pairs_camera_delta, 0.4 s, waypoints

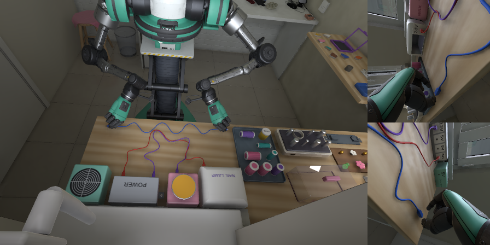R -326 0 828, -74 42 53, 4 81 -59, 13, tips 15 27 125, 15 67 125, 6 44 74, -10 40 66, -22 38 59. L 192 16 878, 59 46 66, -3 -81 59, 13, tips 15 -27 124, 15 -67 125, 6 -44 74, -10 -40 66, -21 -39 60. Base. Camera 730, 9 -59 -80

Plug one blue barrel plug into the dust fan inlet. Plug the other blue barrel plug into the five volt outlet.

R: position x=-1 y=+12 z=+16 rotation rx=+0.0 ry=+0.0 rz=-0.1 grip=-7 thumb thumb_x=+0 thumb_y=+6 thumb_z=+0 index index_x=+0 index_y=-5 index_z=+0 middle middle_x=+0 middle_y=+0 middle_z=+0 ring ring_x=+0 ring_y=+0 ring_z=-1 little little_x=+0 little_y=+0 little_z=+0 | L: position x=-3 y=+12 z=+16 rotation rx=+0.1 ry=-0.3 rz=-0.4 grip=-5 thumb thumb_x=+0 thumb_y=-5 thumb_z=+0 index index_x=+0 index_y=+3 index_z=+0 middle middle_x=+0 middle_y=+0 middle_z=+0 little little_x=+0 little_y=+0 little_z=+0 | base forward=+0 left=+0 turn_left=+0.0
